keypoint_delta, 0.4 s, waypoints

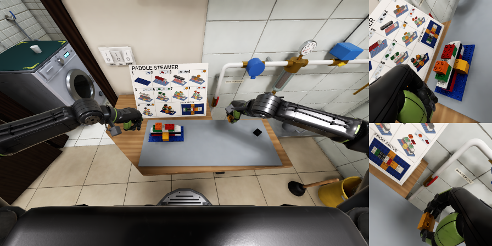R 233 479 378, -1 100 1, -7 -1 100, 26, tips 14 27 124, 24 68 125, 6 68 125, -10 43 56, -22 42 51. L -216 480 320, -2 100 1, -67 0 -75, 0, tips 22 -44 80, 18 -46 124, 6 -44 75, -10 -40 66, -22 -39 59. Base. Head 0 54. Camera 608, 0 81 59, 100 0 0

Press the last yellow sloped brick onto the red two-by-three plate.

R402500493499499513502500484t503530488i497485496m500485494r500499500l500500500 L434501483496500505505501494t501499500i500497501m501501501r500500500l501501500 B500500500
